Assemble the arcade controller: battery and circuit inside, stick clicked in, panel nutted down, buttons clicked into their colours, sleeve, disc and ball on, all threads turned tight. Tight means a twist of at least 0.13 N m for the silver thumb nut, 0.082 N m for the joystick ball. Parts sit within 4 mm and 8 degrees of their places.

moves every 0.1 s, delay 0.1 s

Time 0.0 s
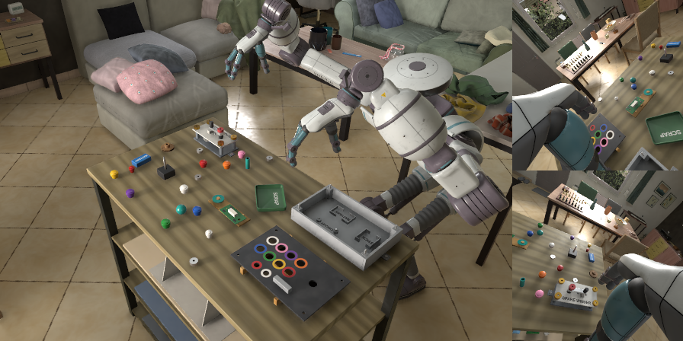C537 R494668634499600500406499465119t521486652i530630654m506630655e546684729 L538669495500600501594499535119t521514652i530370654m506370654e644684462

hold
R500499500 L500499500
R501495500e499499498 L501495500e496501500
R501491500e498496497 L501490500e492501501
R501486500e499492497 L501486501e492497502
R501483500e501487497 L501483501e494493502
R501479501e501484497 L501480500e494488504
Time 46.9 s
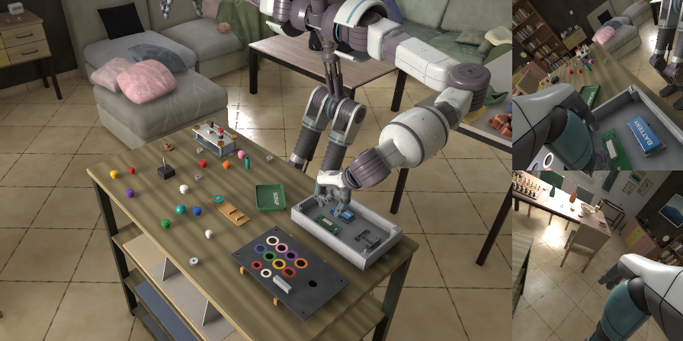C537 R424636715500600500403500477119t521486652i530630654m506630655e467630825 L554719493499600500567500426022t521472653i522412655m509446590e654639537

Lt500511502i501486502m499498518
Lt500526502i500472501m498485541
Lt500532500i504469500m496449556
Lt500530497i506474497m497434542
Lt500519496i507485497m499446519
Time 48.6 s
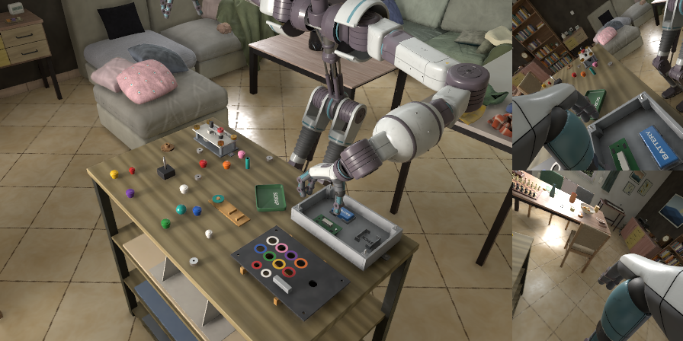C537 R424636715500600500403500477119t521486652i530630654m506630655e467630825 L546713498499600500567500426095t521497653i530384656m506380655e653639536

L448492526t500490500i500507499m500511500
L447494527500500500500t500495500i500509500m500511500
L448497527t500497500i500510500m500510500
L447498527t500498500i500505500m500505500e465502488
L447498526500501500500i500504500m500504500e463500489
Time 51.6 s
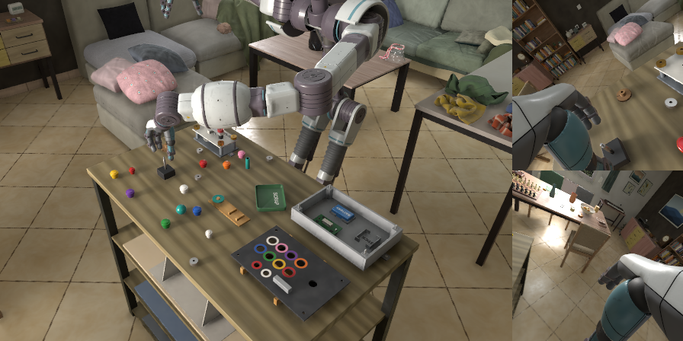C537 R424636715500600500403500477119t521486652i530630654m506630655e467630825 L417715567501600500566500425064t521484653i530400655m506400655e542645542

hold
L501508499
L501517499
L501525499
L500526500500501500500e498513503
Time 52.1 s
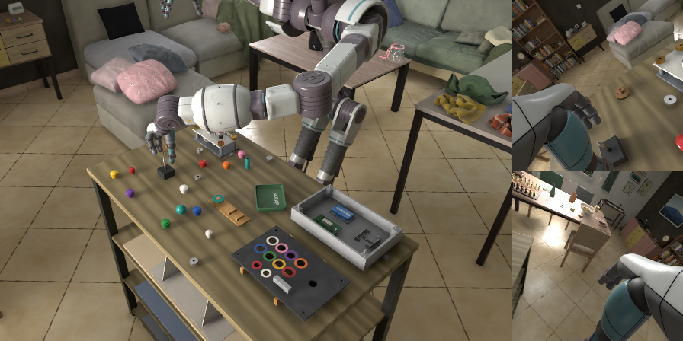C537 R424636715500600500403500477119t521486652i530630654m506630655e467630825 L417720566501600500566500425064t521484653i530400655m506400655e542648542

L500525500e498511503
L500520500e498509503
L500512500
hold
hold
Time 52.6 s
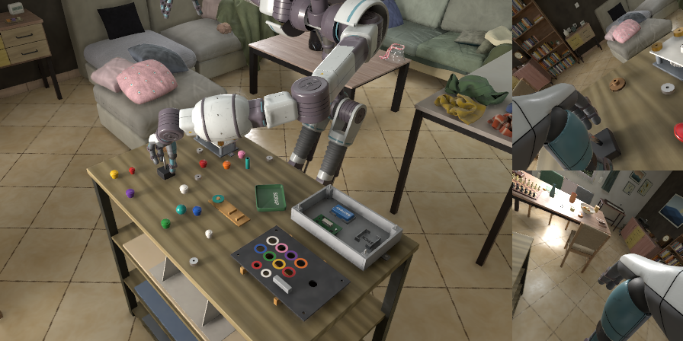C537 R424636715500600500403500477119t521486652i530630654m506630655e467630825 L417728566501600500566500425064t521484653i530400655m506400655e541652544

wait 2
L500502500500499501500
L500504500
L500505500
L499505500
L500506500
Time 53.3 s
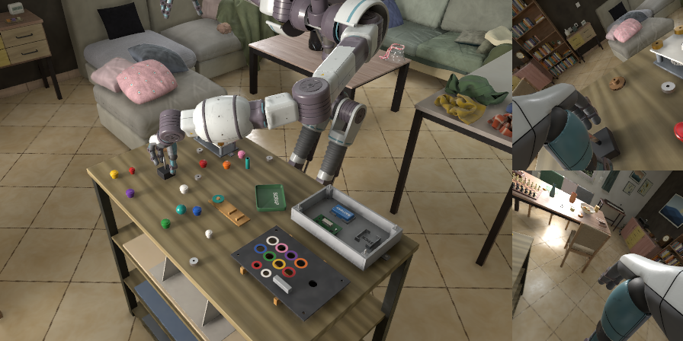C537 R424636715500600500403500477119t521486652i530630654m506630655e467630825 L417730566500600500566500425064t521484653i530400655m506400655e541653544

L500507500
L500506500
L500506500
L500504500
hold
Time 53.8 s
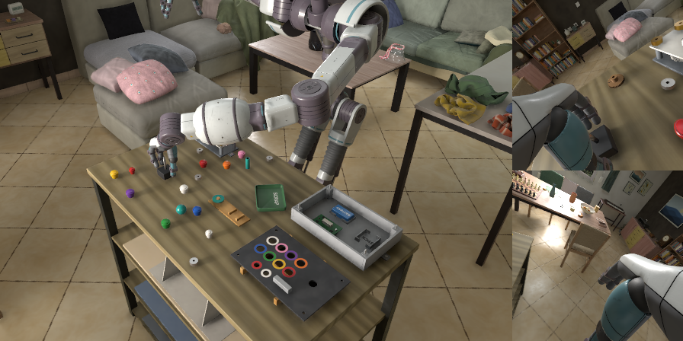C537 R424636715500600500403500477119t521486652i530630654m506630655e467630825 L417733566500600500566500425064t521484653i530400655m506400655e541655544

hold
L500500500
hold
Lt500497500i500503500m500504500
L500500500501501499500t500495500i500505500m500505500
Li500505500m500505500
Lt500496500i500505500m500506500
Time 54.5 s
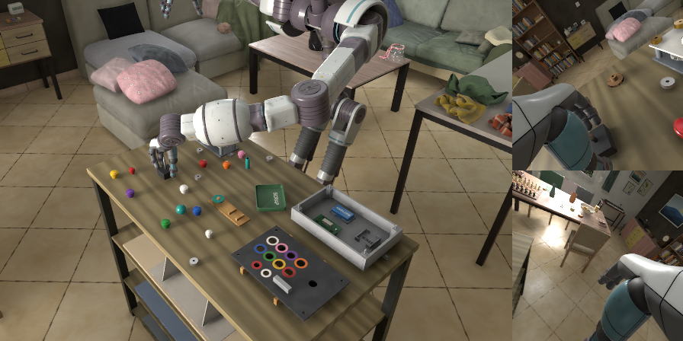C537 R424636715500600500403500477119t521486652i530630654m506630655e467630825 L417733566501600501566501425057t522481653i530404655m506403655e540656545

Lt500496500i500505500m500506500
Lt500496500i500506500m500506500
Lt500496500i500506500m500506500
Lt500496500i500506500m500500499
Lt500495499i500504499m500502499
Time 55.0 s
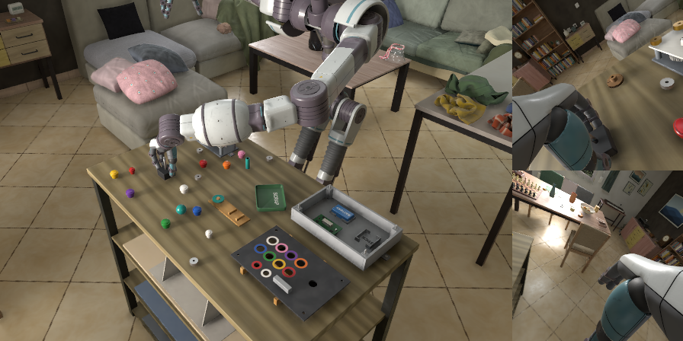C537 R424636715500600500403500477119t521486652i530630654m506630655e467630825 L417733566501600501566500425046t522477653i530411655m506411655e540656545

Lt501479496i500512497m500506498
Lt503466491i500520494m500512497
L500499500t504462489i499524493m500513496
L501490500t504461489i499525493m500514496
L501479500500499500500e504485495
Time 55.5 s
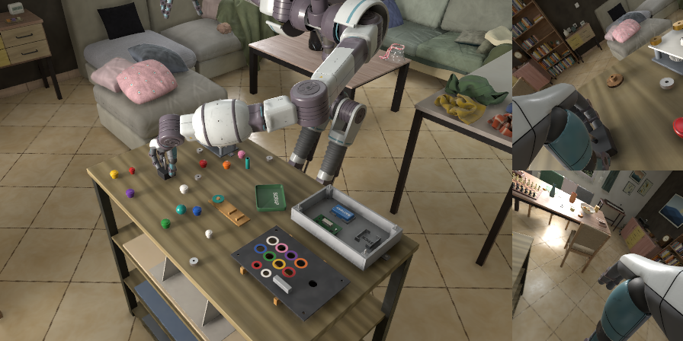C537 R424636715500600500403500477119t521486652i530630654m506630655e467630825 L417733566501600501566500425042t522475653i529412654m506412654e541655544

L506463497500496500500t504462488e512475489
L513454494500493500500e521470484
L525452488500490500500e535470478
L536458482500489500500e545472476
L546470477500489500500e554478476
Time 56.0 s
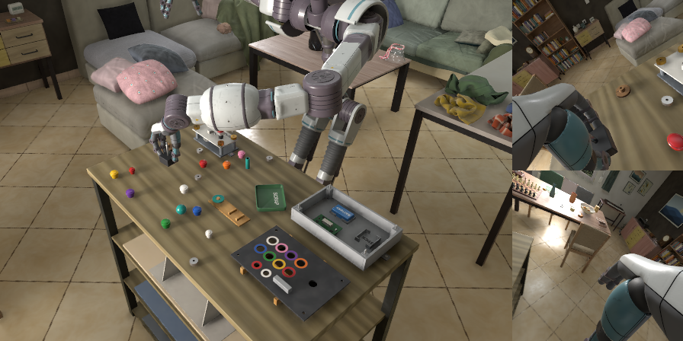C537 R424636715500600500403500477119t521486652i530630654m506630655e467630825 L426712562501600501575500434042t522474653i529412655m505412654e553642536

L550477474500489500500e559481479
L553486474501488500500e560486482
L553491473501487500500e561488486
L554497473501487499500e561492489
L553498473500486499500e560492492
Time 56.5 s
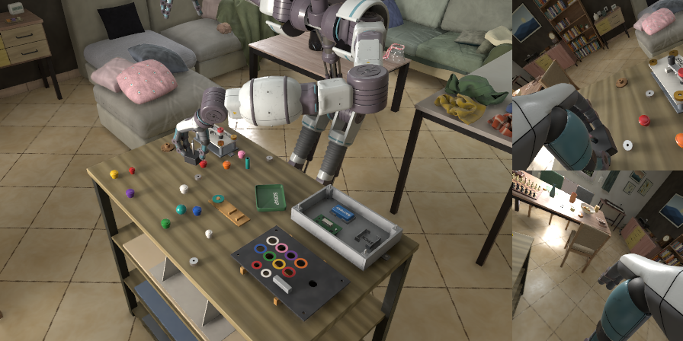C537 R424636715500600500403500477119t521486652i530630654m506630655e467630825 L451705548500600501587500451042t522474653i529412655m505412654e584634526

L554501473500486499500e560494495
L554499473500486500500t502462488i500526492e560494499
L554498472500486500500e559495502
L554499473500486499500e558497505
L554502473501485499500e556499507
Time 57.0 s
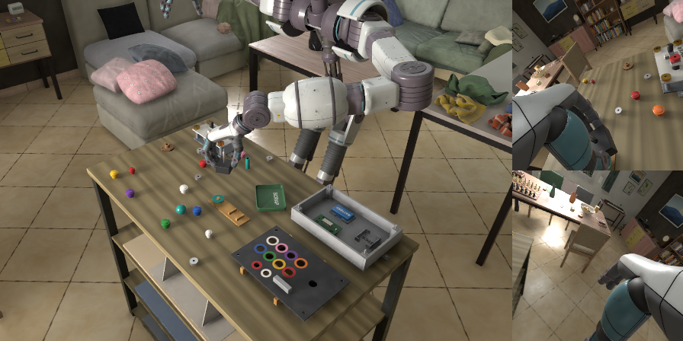C537 R424636715500600500403500477119t521486652i530630654m506630655e467630825 L478706534500600501597500474042t521474653i529412655m505412655e614632525

L553500473500485500500e556498510
L554501473500485500500e554500512
L554499473500486499500e554501515
L554500473500485499500e551502517
L553498472500485499500e550502519
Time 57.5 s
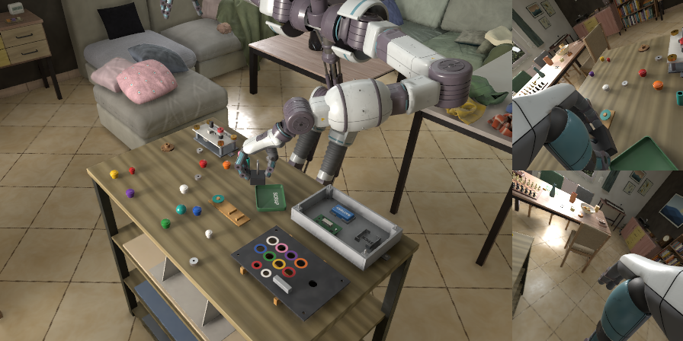C537 R424636715500600499403500477119t521486652i530630654m506630655e467630825 L504705519500600501600500500042t521474653i529412655m505412655e642632531

L554501473500485499500e547503520
L554500472500485500500e545504522
L553499473500486500500
L554500473500486499500
L554500473500486499500
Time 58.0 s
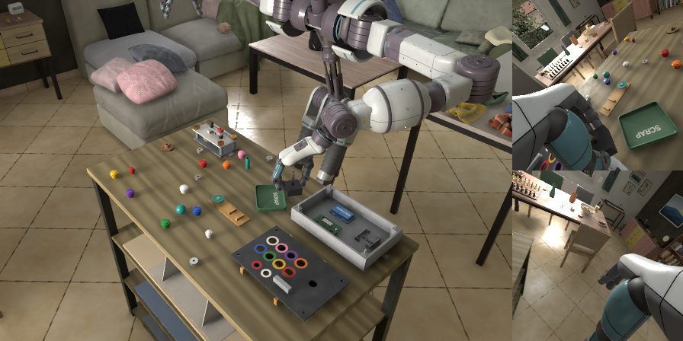C537 R424636715500600500403500477119t521486652i530630654m506630655e467630825 L529706506500600501597500523042t521474653i529412655m505412655e661634540

L554500472500486500500
L554501473500486500500
L553502473500487499500
L553503473499487499500e527504522
L553508473499488499500e525506521
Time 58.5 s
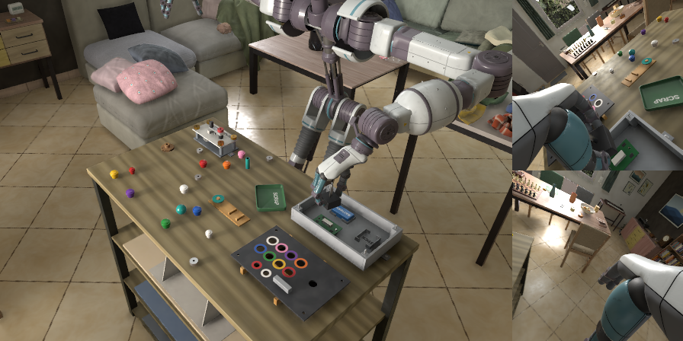C537 R424636715500600500403500477119t521486652i530630654m506630655e467630825 L558707491500600501588499547042t521474653i529412655m505412655e681635554

L552514474500488500500e522507521
L548518475500489500500
L541530479500490499500
L531536484500491499500
L518535490499493500500
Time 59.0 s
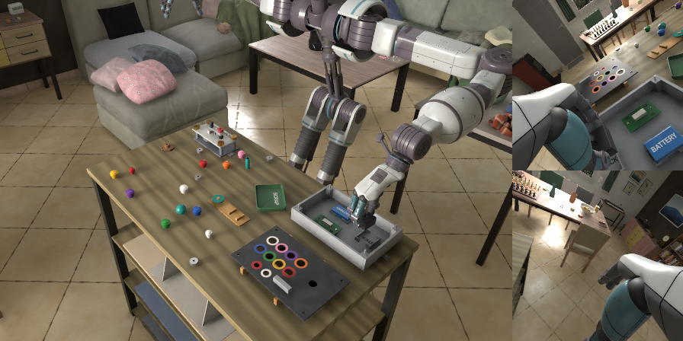C537 R424636715500600500403500477119t521486652i530630654m506630655e467630825 L580719479500600502578499563042t521474653i529412655m505412655e689637561

L507528496499496500500
L501516500
hold
hold
hold
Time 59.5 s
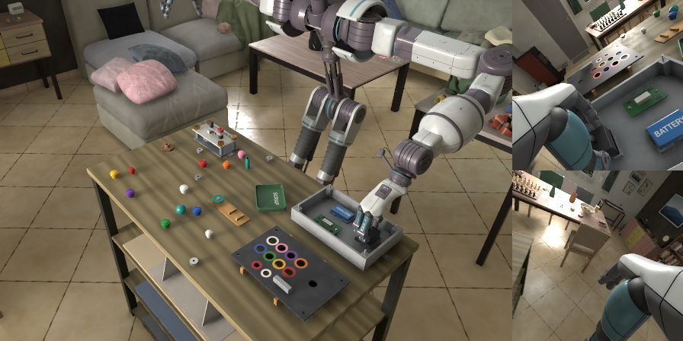C537 R424636715500600500403500477119t521486652i530630654m506630655e467630825 L582727478500600501576499565042t521474653i529412655m505412655e688637561

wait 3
L500500501500501500500
L500502501
L500505501
L500506500
L500506500
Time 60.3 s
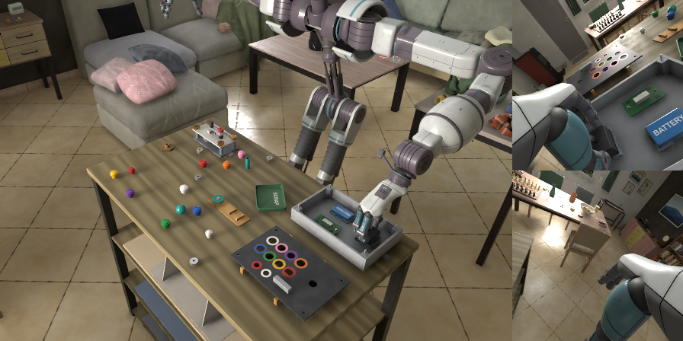C537 R424636715500600500403500477119t521486652i530630654m506630655e467630825 L582728478500600501576499565042t521474653i529412655m505412655e688637560

L500505500
L500505501
hold
L500501500
hold
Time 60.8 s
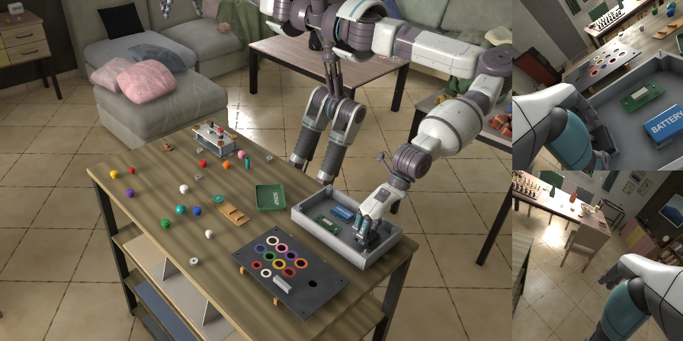C537 R424636715500600500403500477119t521486652i530630654m506630655e467630825 L582730478500600501576499565042t521474653i529412655m505412655e687637560

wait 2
L500503500
L500506500
L500509500
L500512500
hold
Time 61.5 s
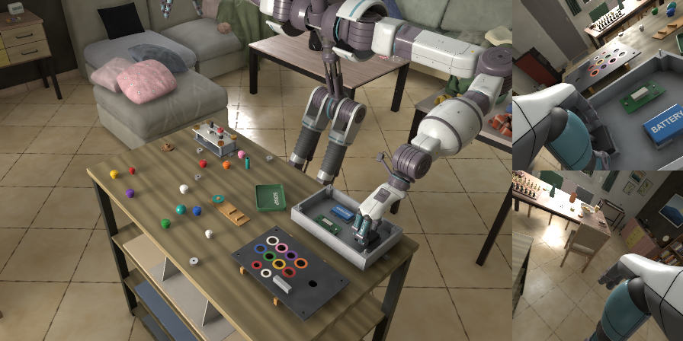C537 R424636716500600500403500477119t521486652i530630654m506630655e467630825 L582731478500600500576500565042t521475653i529413654m505412654e687636559

hold
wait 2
L500505500
L500499500
L500499500
L500499500
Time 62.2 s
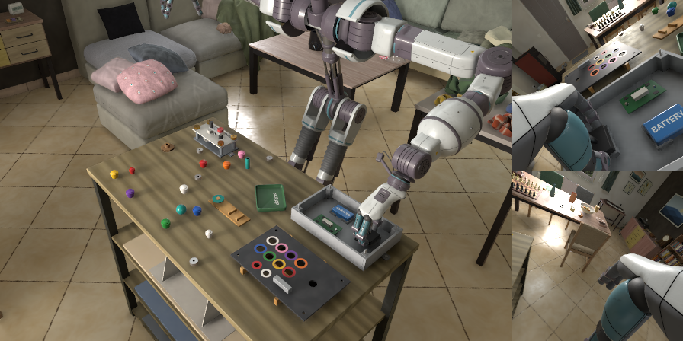C537 R424636715500600500403500477119t521486652i530630654m506630655e467630825 L582731478500600501576499565042t521475653i529413654m505412654e687636560

hold
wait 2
Lt502480496i500513497m500507498
Lt500499500i500500501m500501500
Lt500501500i500499500m500499500
hold
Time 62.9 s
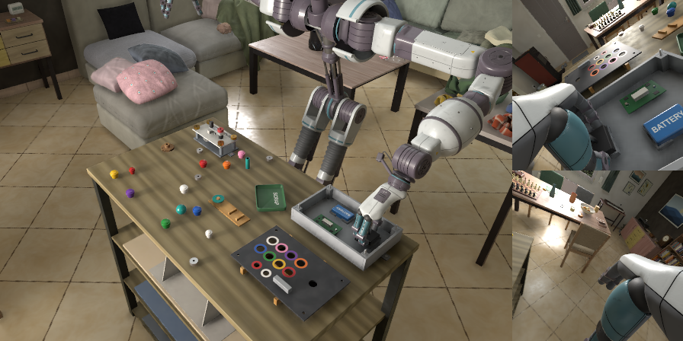C537 R424636715500600500403500477119t521486652i530630654m506630655e467630825 L582731478500600501576499565045t521477653i529411655m505411655e687636560

Lt500500499i500500499m500499500
Li500499500m500499500
Lt500504500i500495500m500495500
Lt500507500i500491500m500492500
hold
Lt500502500i500496500
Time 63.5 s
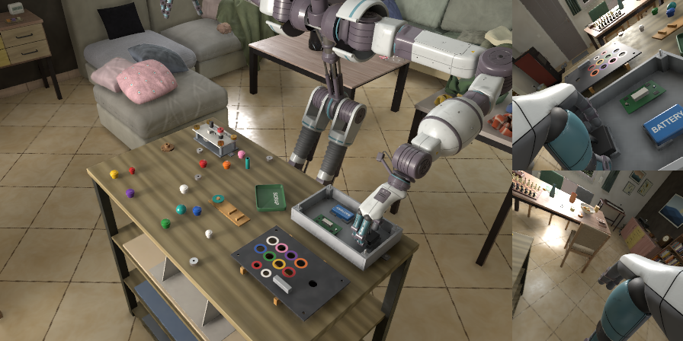C537 R424636715500600500403500477119t521486652i530630654m506630655e467630825 L582730478500600501576499565060t521483653i529403655m505403655e687636560

hold
hold
L500495500e503505502
L500486500e504504505
L500477500
L501476501
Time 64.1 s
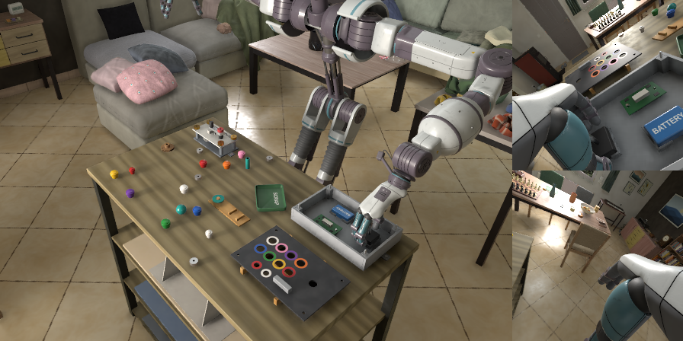C537 R424636715500600500403500477119t521486652i530630654m506630655e467630825 L582727478500600501576499565061t521483653i529402655m505402655e688637561

L499480500
L499490500
L500498500
hold
hold
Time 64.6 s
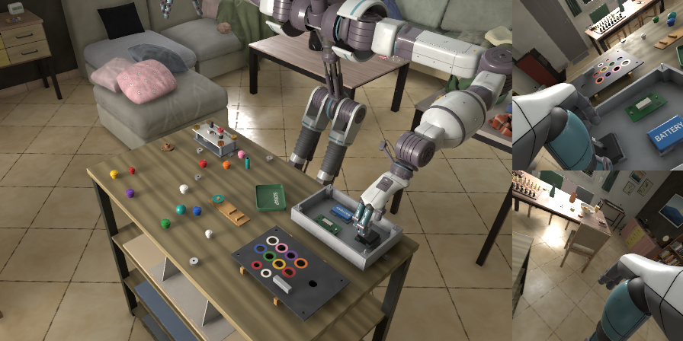C537 R424636715500600500403500477119t521486652i530630654m506630655e467630825 L582721478500600501576499565061t521483653i529402655m505402655e689637562

L500491500t500497500i500502500m501502500
L499480499t500494500i500505500m501506500
L492471494t500491500i500508500m500509500
L483471488t500489500i500510500m500511500
L469478479t500490500i500511500m500505500
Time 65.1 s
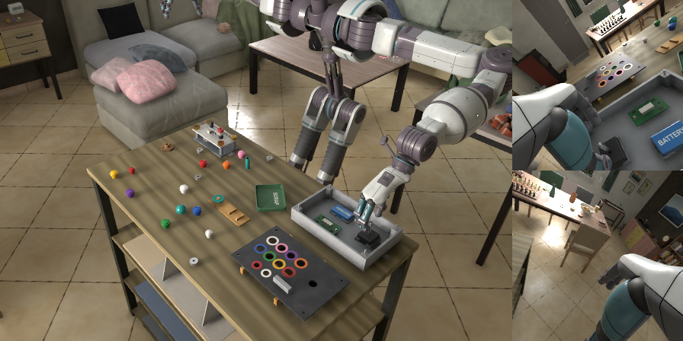C537 R424636715500600500403500477119t521486652i530630654m506630655e467630825 L580712477500600501576500565047t521476653i529408655m506409655e688636561

L459489471t500492500i500505500m500506500
L453499467t500498500i500504500m500504500
L452502466t500498500
L453504468499499500500t501494499i500506499m500502499
L455505469t500501500i500501500m500501500e454496469
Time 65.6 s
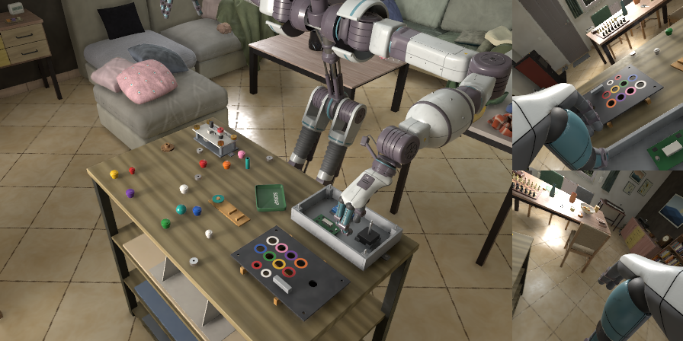C537 R424636715500600500403500477119t521486652i530630654m506630655e467630825 L559709463500600502576499565030t521468653i529417655m506417655e668635544

L455506468t500499500i500502500m500501500
L454506467t500502500i500498500
L454509467
L454510467m500499500
L455511467t500500501e443503480
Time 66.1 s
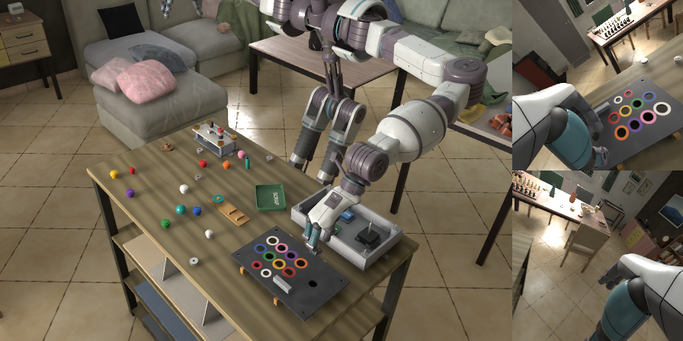C537 R424636715500600500403500477119t521486652i530630654m506630655e467630825 L536712447500600501576499565028t522467653i529418654m506418655e641634531

L456513469e442503483
L459515471498499500500
L465519475
L477521482
L489520490
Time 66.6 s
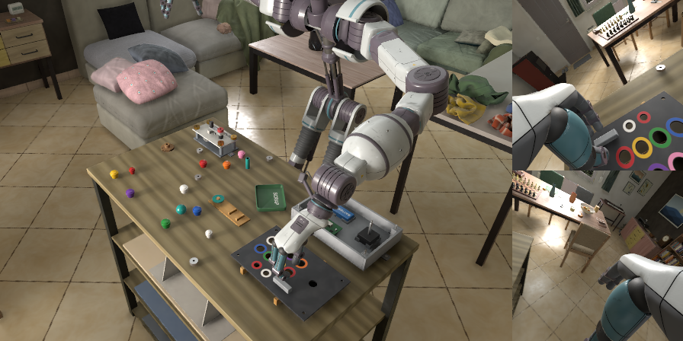C537 R424636715500600500403500477119t521486652i530630654m506630655e467630825 L515719434500600501576499566029t521467654i529417654m506417655e615639525

L497513496
hold
hold
hold
hold
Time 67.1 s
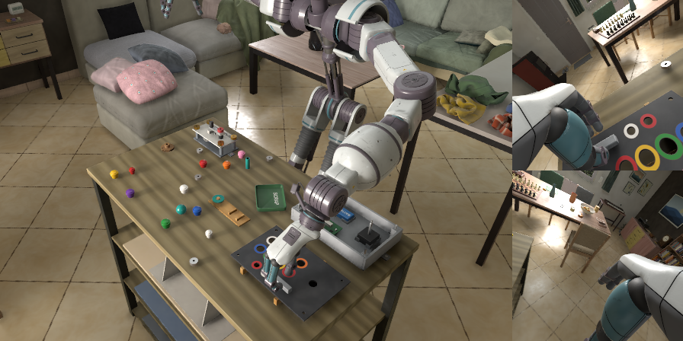C537 R424636715500600500403500477119t521486652i530630654m506630655e467630825 L514724432500600500575500566029t521467654i529417654m506417655e613640525

L500502500
L500504501
L500506502
L500506501500501500500
L500506500
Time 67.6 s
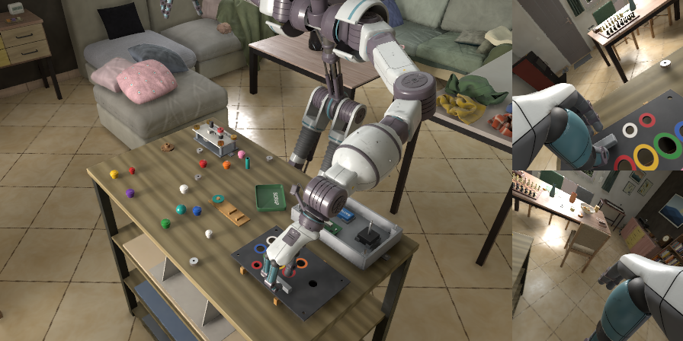C537 R424636715500600500403500477119t521486652i530630654m506630655e467630825 L514725433500600500575500566029t521467654i529417654m506417655e613641525

L500506500
L500507500
L500506500
L500506500
L500504500
